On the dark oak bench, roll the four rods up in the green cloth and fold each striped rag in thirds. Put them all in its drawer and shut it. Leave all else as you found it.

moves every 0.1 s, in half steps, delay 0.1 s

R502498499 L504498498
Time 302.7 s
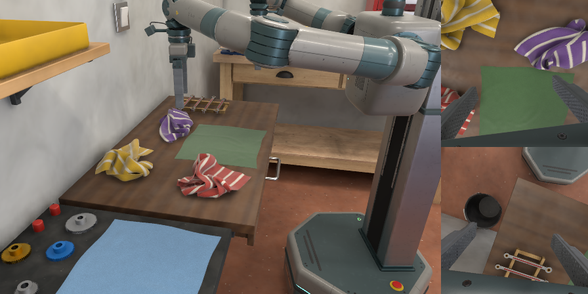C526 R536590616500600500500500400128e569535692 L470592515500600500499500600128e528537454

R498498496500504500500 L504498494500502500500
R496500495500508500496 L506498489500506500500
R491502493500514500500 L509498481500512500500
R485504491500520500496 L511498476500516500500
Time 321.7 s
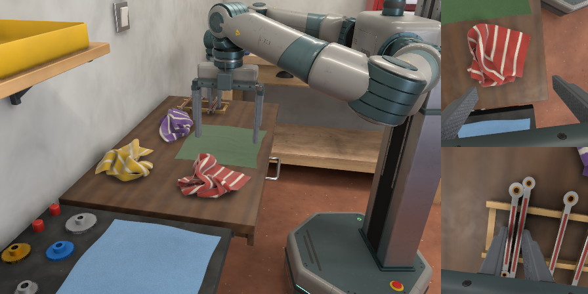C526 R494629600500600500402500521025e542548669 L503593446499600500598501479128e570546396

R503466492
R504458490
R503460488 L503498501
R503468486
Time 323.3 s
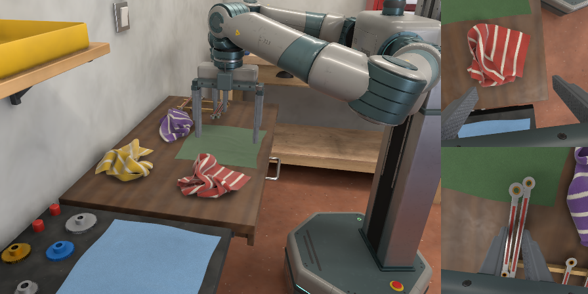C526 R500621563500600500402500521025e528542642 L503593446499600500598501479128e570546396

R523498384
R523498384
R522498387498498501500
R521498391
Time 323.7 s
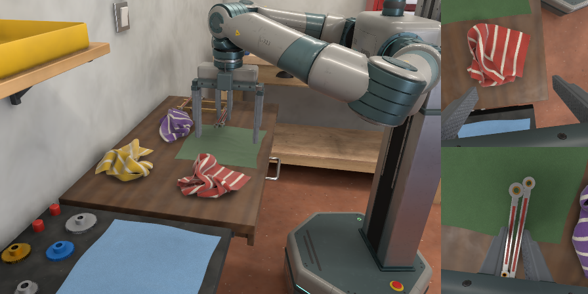C526 R503622546500600500402500521025e525542630 L503593446499600500598501479128e570546396

R519498401
R518498410
R517498421
R514500431
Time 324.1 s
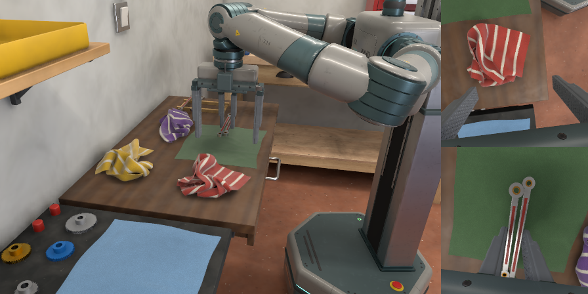C526 R506622528500600500402500520025e522543611 L503593446499600500598501479128e570546396

R512500445
R511500459
R508504473
R506508482
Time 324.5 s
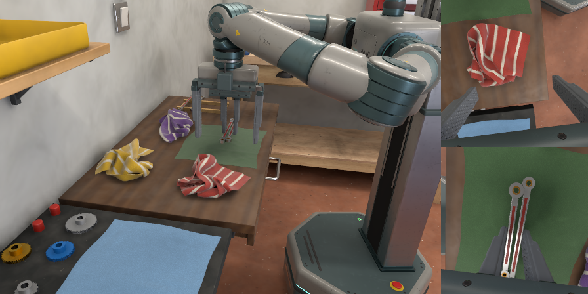C526 R508622520500600500402500520025e521544604 L503593446499600500598501479128e570546396

R503516488
R502522490
R503528492
R504530494
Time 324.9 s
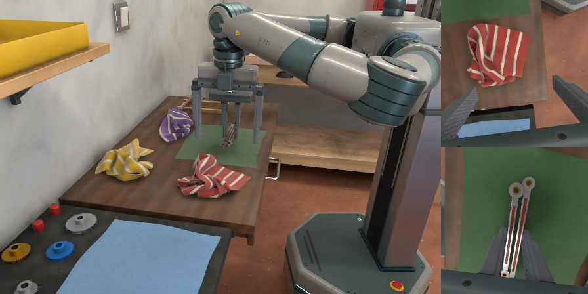C526 R508626517500600500402500520025e521546601 L503593446499600500598501479128e570546396

R503526497
R504522498
hold
hold
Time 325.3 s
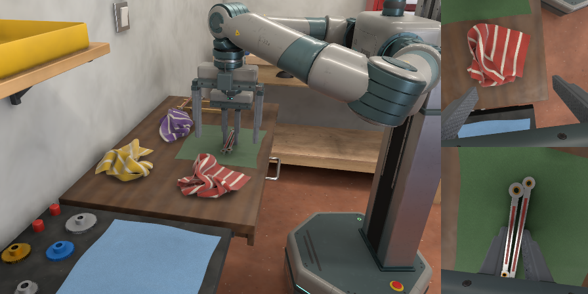C526 R508631517500600500402500520025e521549600 L503593446499600500598501479128e570546396

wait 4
R503500501
R503502501
hold
hold
R503504501
R503504501500500500510
R503504501500500500506
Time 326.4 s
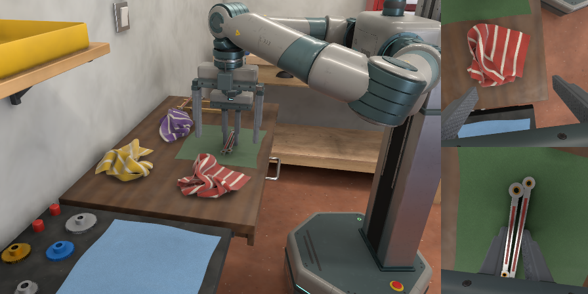C526 R508631517500600500402500520025e521549600 L503593446499600500598501479128e570546396

hold
hold
R501504502500500500497
hold
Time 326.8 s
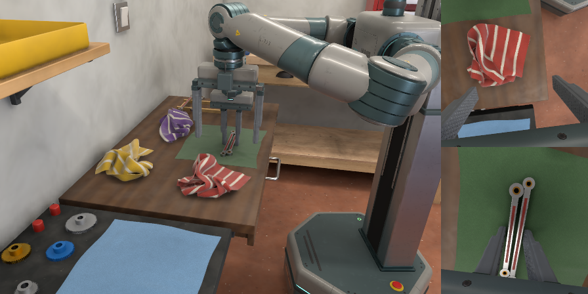C526 R508631517500600500402500520031e521549600 L503593446499600500598501479128e570546396

R501504502500500500506
hold
hold
hold
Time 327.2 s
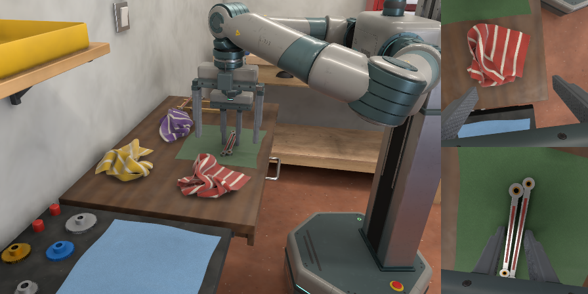C526 R508631517500600500402500520034e521549600 L503593446499600500598501479128e570546396

hold
hold
R501504502500500500503
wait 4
R503490503e501488497
R503476503500500500504e502480499
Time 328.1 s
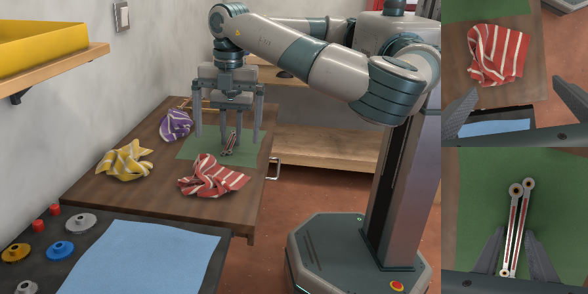C526 R508631517500600500402500520036e521549600 L503593446499600500598501479128e570546396

R501456502
R503444501 L503496503
R503446501
R502454504500500500505
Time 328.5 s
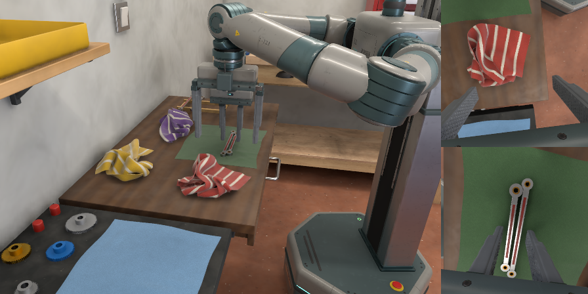C526 R508626517500600500402500520040e521545600 L503593446499600500598501479128e570546396

R499470509
R495480515500500500503
R491488530
R486492543500500500503
